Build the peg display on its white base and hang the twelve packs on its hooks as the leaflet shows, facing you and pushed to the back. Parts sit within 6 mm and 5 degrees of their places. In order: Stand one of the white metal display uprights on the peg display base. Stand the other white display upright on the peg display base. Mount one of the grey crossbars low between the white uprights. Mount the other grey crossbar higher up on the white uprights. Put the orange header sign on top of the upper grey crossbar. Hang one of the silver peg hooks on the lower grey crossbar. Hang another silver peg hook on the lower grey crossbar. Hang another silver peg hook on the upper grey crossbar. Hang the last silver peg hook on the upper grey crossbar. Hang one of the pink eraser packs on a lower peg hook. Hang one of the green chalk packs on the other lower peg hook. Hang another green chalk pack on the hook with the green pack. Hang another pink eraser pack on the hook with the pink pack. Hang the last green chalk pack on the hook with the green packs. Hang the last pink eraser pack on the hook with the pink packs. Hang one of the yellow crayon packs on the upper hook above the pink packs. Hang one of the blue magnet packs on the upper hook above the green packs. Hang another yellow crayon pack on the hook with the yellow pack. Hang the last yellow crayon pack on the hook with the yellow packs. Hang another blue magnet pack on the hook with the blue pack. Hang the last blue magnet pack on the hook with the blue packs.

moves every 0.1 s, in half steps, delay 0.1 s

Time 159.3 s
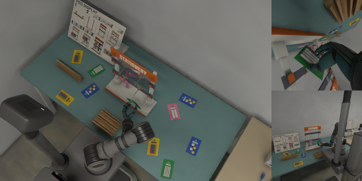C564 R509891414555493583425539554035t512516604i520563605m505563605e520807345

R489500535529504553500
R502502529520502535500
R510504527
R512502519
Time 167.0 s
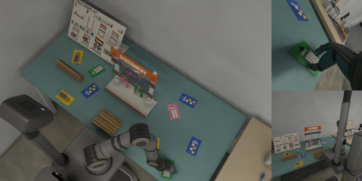C564 R562917321498600492597500477035t513516604i520563605m506563605e515796339

R496424550513530472500
R499420584517540460500
R491422612522546453500
R477428631525546446500
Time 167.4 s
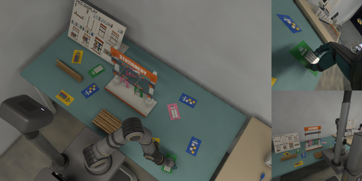C564 R562905330512599498592488462035t513515604i520563605m506562605e507789343

R454434636528540444500
R435440636530534443500
R423446635533526443500
R413454634535516444500
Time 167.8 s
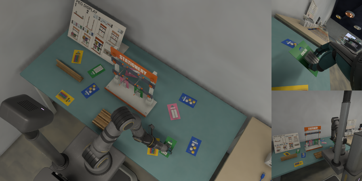C564 R557894351542591507575470440035t513515604i520562605m506562605e496785354

R407462633539508446500
R401470630543500449500
R397478628547494451500
R393488626552488455500
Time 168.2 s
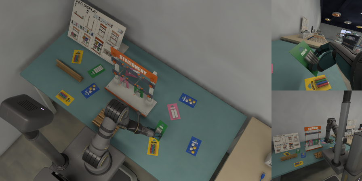C564 R543887372566571522562464430035t513515604i520562605m506562605e488788364

R391496622555482460500
R390506621558476465500
R389514616562472470500
R393524614564468473500
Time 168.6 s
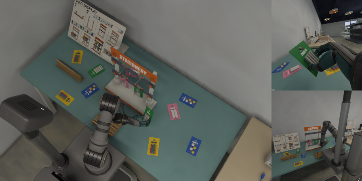C564 R526886393576545546561472426035t513515604i520562605m506562605e480796376

R397532606565464480500
R408540597563462483500
R430540588557464489500
R460538575548470493500
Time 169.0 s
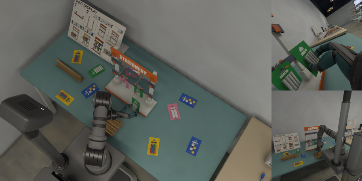C564 R509890410569516571573490432035t513515604i520562605m506562605e471810385

R488530562534478497500
R506520546
R512510530
R510504515503498501500
